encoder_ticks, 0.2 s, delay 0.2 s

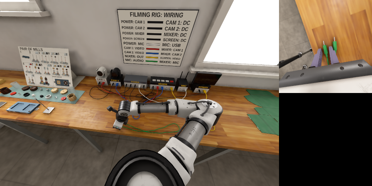R joints 48 88 -103 140 75 -64 10, 529 190 865, 4 33 -94, 99 -10 0, 24. Torso joints 662. Base. Camera 250 10 1457, 71 8 -70, 12 -99 0
2591,3054,878,3644,2907,1324,2165,24,662,0,0,2048

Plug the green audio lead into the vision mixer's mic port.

2592,3057,873,3645,2903,1318,2166,0,662,0,0,2048
